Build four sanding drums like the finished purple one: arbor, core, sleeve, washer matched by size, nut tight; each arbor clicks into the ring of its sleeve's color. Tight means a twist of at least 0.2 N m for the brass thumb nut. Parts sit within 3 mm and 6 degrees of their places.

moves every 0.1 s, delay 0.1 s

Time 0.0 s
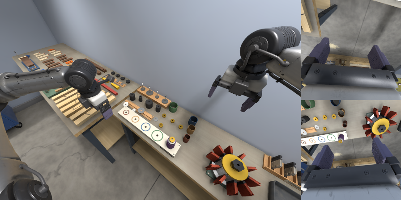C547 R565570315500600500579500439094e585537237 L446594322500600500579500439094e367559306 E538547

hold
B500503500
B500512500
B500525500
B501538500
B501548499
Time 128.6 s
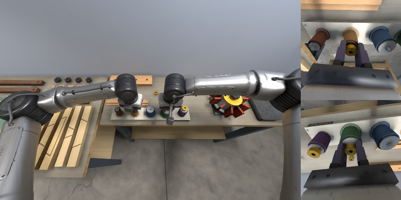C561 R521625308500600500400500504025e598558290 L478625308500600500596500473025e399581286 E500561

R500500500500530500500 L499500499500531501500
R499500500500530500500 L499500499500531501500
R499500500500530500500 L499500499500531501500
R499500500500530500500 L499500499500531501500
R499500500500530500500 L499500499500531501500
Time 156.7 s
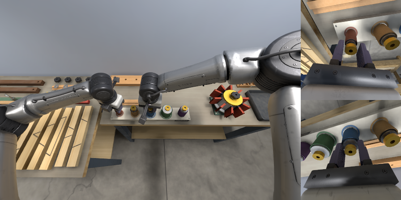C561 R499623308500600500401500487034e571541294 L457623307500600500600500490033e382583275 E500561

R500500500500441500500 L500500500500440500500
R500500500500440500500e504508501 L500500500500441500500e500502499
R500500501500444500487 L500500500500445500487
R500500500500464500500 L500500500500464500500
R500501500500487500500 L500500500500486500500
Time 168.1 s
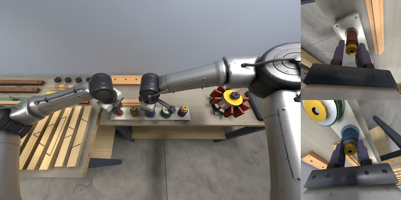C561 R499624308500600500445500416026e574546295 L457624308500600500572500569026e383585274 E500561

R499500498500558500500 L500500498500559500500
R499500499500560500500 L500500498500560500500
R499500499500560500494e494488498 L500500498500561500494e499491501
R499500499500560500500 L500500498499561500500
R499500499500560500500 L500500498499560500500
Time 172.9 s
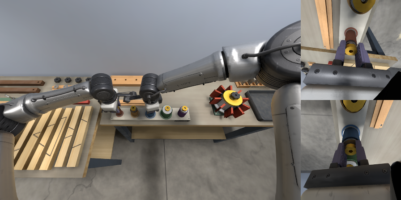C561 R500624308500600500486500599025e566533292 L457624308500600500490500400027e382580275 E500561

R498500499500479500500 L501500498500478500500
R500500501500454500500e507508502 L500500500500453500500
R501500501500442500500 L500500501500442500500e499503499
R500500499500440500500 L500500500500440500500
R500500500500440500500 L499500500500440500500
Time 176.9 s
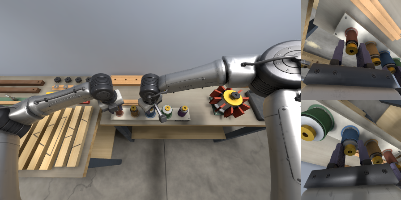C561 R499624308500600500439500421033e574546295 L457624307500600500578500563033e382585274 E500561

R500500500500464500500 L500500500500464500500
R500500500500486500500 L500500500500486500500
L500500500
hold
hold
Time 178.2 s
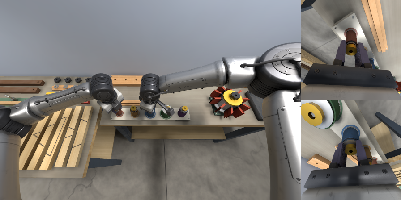C561 R499624308500600500437500422026e574546295 L457624308500600500579500561024e382585274 E500561

R499500498500561500500 L499500498500560500500
R499500498500561500500 L500500498500561500500e499492501
R499500498500560500500 L500500498500561500500
R499500498500560500500e493489498 L500500498500561500500
R499500498500561501500 L500500498500561500500
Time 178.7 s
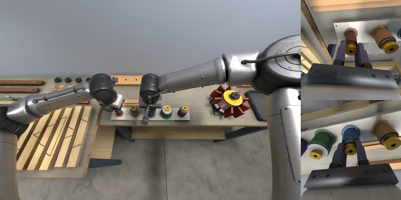C561 R500624308500600501403500523026e571541294 L457624308500600500589500455024e382582274 E500561

R499500498500561501500 L500500498500561500500
R499500498500561500500e491486496 L500500498500561500500
R499500498499561501500 L500500498500561500500
R498500498500557501510 L500500498500557500510e498493500
R498500498500537500507 L500500498500537500509
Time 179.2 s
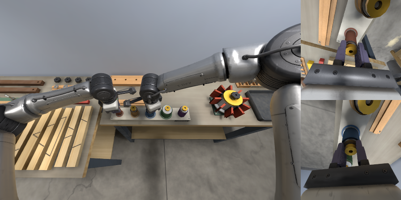C561 R500624308500600500476500597026e567534292 L457624308500600500501500400024e382580275 E500561

R499500498500510500500 L500500498500511500500
R499500499500479500500 L500500498500479500500
R500500500500454500500 L500500500500454500500
R500500501500443500500 L500500500500443500500
R501500500500440500500 L500500500500440500500
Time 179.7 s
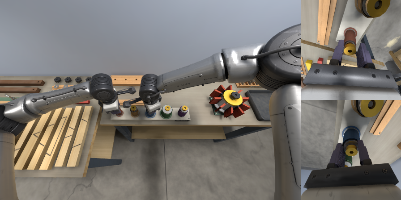C561 R499624308500600500436500577033e569537293 L457624307500600500544500410033e382581275 E500561

R500500500500440500500e506510502 L500500500500440500500e500502499
R500500500500440500500 L500501500500440500500
R500500501500440500500 L500500500500440500500
R500500500500440500500 L500500500500440500500
R500500500500440500500e503508502 L500500500500440500500e500503500
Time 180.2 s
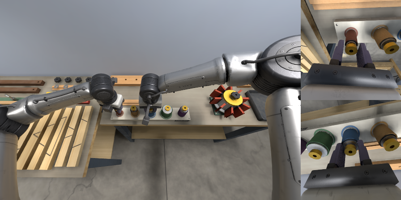C561 R499624308500600500403500476033e572543295 L457624307500600500600500501033e382583274 E500561

R500500500500440500500 L500500500500440500500
R500500500500440500500 L500500500500440500500
R500501500500444500482 L500500500500444500482
R500500500500465500500 L500500500500464500500
R500500500500487500500 L500500500500486500500
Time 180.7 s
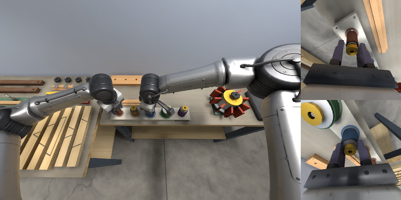C561 R499624308500600500465500406033e574548295 L457624307500600500555500583033e383586274 E500561

L500500500
hold
R499500498500500500500
hold
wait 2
R499500498500515500500e499494499 L499500498500515500500
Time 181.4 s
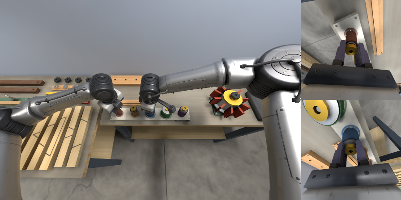C561 R499624308500600500468500405025e574548295 L457624308500600500553500585026e383586274 E500561

R499500498500529500500 L499500498500530500500
R499500498500534500500 L499500498500535500500e500493501
R499500498500535500500 L499500498500535500500
R499500498500534500500 L499500498500534500500
R499500498500532500500 L499500498500532500500
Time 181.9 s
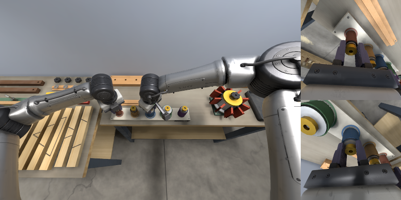C561 R499624308500600500424500434025e573545295 L457624307500600500588500547026e382584274 E500561

R499500498500531500500 L499500498500531500500
R499500498500531500500e496493499 L500500498500531500500
R499500498500531500500 L500500498500531500500
R499500498500531500500 L500500498500532500500
R499500498500531500500 L500500498500532500500
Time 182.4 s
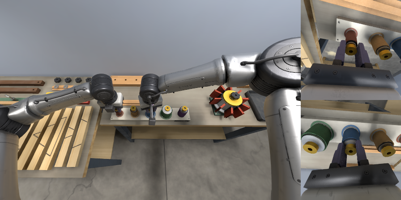C561 R500625308500600500401500486025e572543294 L457625307500600500600500492026e382583274 E500561

R499500498500530500500 L500500498500531500500
R499500498500530500500e496492498 L500500498500531500500
R499500498500531500500 L500500498500531500500e500494501
R499500498500531501500 L500500498500531500500
R499500498500531501500 L500500498500531500500
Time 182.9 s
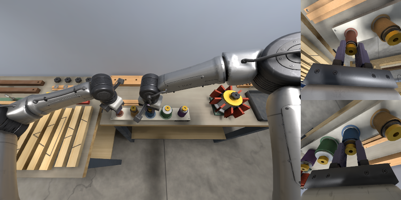C561 R500625308500600500409500541025e570540294 L457625307500600500580500440026e382581274 E500561

R499500498500531500500 L500500498500532500500
R499500498500531500500 L500500498500532500500
R499500498500531501500 L500500498500532500500
R499500498500531501500 L500500498500531500500
R499500498500531500500e493490497 L501500498500532500500
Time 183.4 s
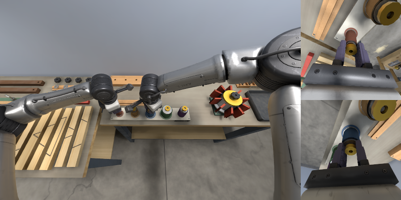C561 R500625308500600500445500583025e569537293 L457625307500600500535500406025e382581274 E500561

R499500498500529500500 L501500498500530500500
R499500498500521500500 L501500498499521500500
R499500498500512500500 L501500498499513500500
R499500499500509501500 L501500498500510500500
R500500499500500500500 L500500499500500500500
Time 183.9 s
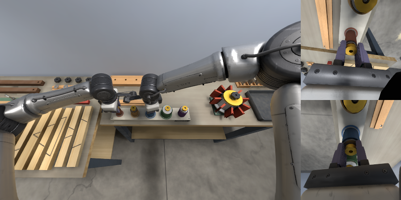C561 R500624308500600500478500598026e567534292 L457624308500600500499500400024e382580275 E500561

hold
hold
hold
hold
R500500499500506500500 L500500499500506500500
R500500499500513500500 L500500499500513500500
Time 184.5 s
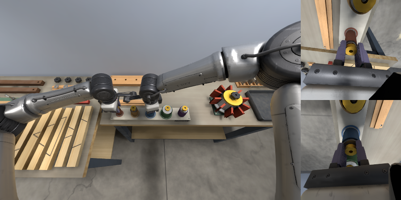C561 R500624308500600500478500598026e566534292 L457624308500600500499500400024e382580275 E500561

R500500499500517500500 L500500499500517500500
R501500499500517500500e490488496 L500500499500517500500
R501500499500511500500 L501500499500512500500
hold
hold
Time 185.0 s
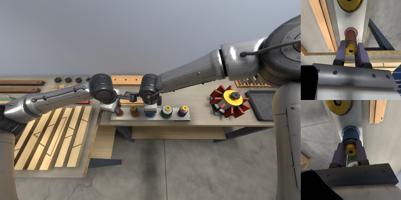C561 R499624308500600501500499600026e564531291 L457625308500600500479500402025e382580275 E500561

R501500499500501500510
R501500499500501500507
hold
hold
hold
hold
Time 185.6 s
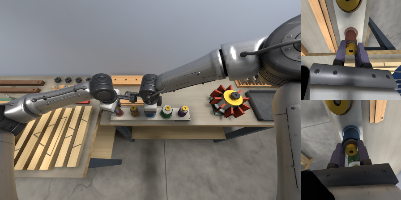C561 R500624308500600500501500600033e564531291 L457625308500600500478500402024e382580275 E500561

R500500500500496500500
R500500500500478500500
R500501500500458500500
R501501499499449500500
R501500500500447500500
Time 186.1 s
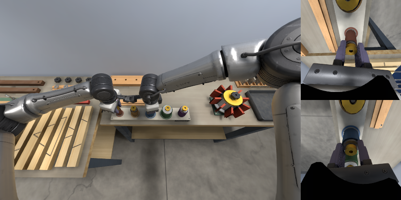C561 R499625308500600500460500592033e567535292 L457625308500600500478500403024e382580275 E500561

R500500500500448500500e506508502
R500500500500447500500
R500500499500447500500
R501501499500450500482
R500501499500468500500
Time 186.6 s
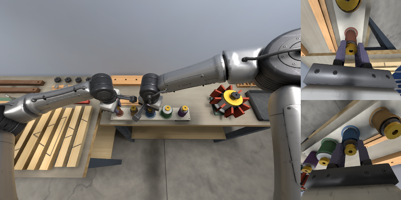C561 R499624308500600500401500517033e571540294 L457624308500600500477500403024e382580275 E500561

R500500500500488500500
hold
R500500500
R500500500500500500500
hold
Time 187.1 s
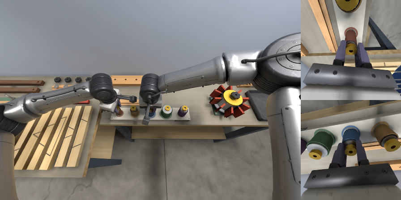C561 R500624308500600500400500498026e571541294 L457624308499600500477500403024e382580275 E500561

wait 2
R500500500500513500500
R499500500500525500500
R500500499500531500500
R500500499500530500500
R500500499500522500500e495492498
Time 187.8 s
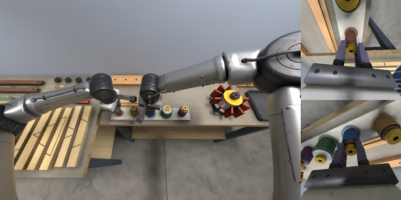C561 R500624308500600500405500532025e570539294 L457624308499600500477500403024e382580275 E500561

R500500500500514500500
R500500500500511500500
R500500500500510500500
R500500500500499500500 L500500500500500500500
hold
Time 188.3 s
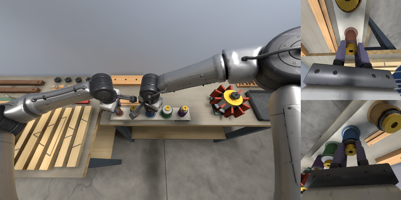C561 R500624308500600500415500553024e569537293 L457624308499600500477500403024e382580275 E500561

hold
hold
hold
R500500500500506500500
R500500499500513500500
R500500499500517500500
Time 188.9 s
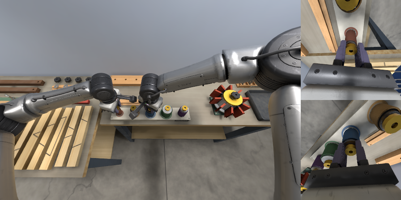C561 R500624308500600500416500554025e569537293 L457624308499600500477500403024e382580275 E500561

R500500500500518500500
R501500500500512500500
hold
hold
R501500500500507500500
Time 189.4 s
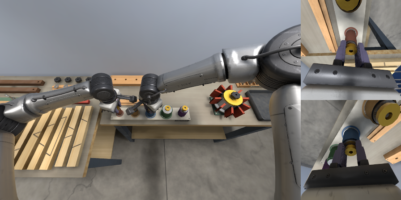C561 R499624308500600500427500569025e568536293 L457624308499600500477500403024e382580275 E500561

R501500500500514500500
R501500500500518500500
R501500500500517500500
R501500500500511500500
hold
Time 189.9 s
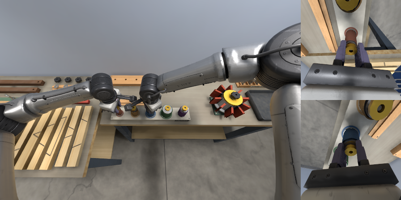C561 R499624308500600500444500583026e567535292 L457624308499600500477500403024e382580275 E500561

R500500499
hold
R500500499500501500510 L500500500500500500511
hold
hold
hold
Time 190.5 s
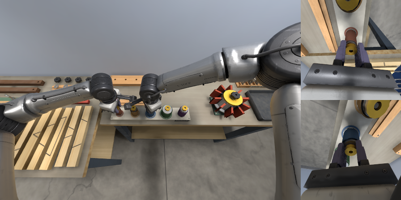C561 R499624308500600500446500584032e567535292 L457624308499600500478500403024e382580275 E500561

hold
hold
R500498500 L500498500
R502488500 L498487499
R507477501500500500514 L493476500500500500514
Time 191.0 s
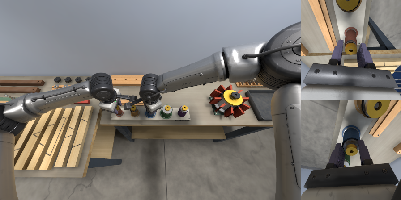C561 R500622308500600500446500584036e568533292 L456622308499600500477500403035e382579275 E500561

R521475502 L480472501
R535479502 L466473501
R544481501 L458474501
R548481501e544487480 L456474501
R550480502 L464478502
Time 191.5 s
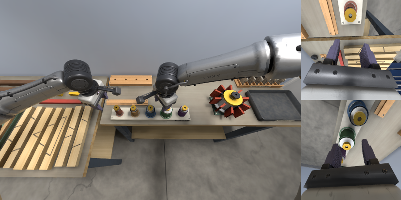C561 R519610309500600501446499584050e587526284 L439607308500600500478500403049e370571264 E500561

R548481502 L475485501
R539485502 L487493500
R527490501
R514494501
hold
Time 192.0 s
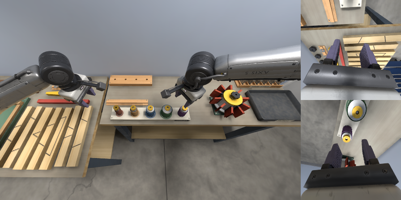C561 R536603310500600500446499584050e603524275 L432603308500600500477500403049e367570260 E500561

R500500500
hold
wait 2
R500500501
hold
R500500501
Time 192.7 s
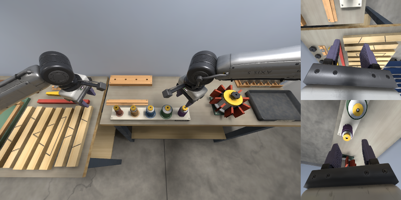C561 R537603310500600500446500584050e603524275 L432603308499600500478500403049e367570260 E500561

hold
hold
hold
hold
hold
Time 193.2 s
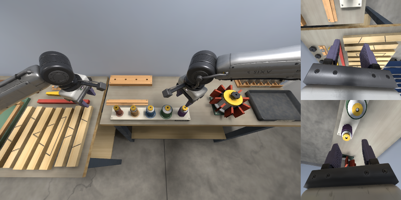C561 R537603310500600500446500584050e603524276 L432603308499600500478500403049e367570260 E500561

hold
hold
hold
hold
hold
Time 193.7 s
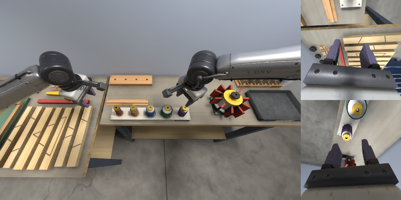C561 R537603310500600500446500584050e603524276 L432603308499600500478500403049e367570260 E500561

done
